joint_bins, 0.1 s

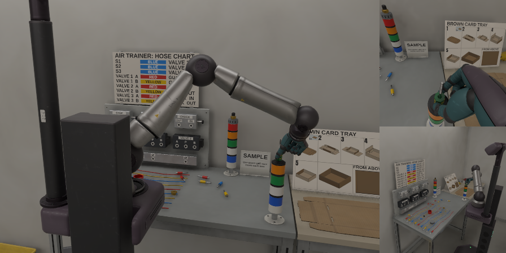R joints 56 45 -30 74 71 77 -66, 373 -476 265, 23 45 -86, 89 -45 1, 9, tips 15 27 124, 16 59 126, 7 44 69, -10 42 61, -21 40 56. Torso joints 761. Base. Camera -801 -381 641, 95 20 -24, 21 -98 1

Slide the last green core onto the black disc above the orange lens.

128 128 128 128 128 128 128 0 128 128 128 128 128 128 128 128 128 128 128 128 128 128 128 128 128 128 128
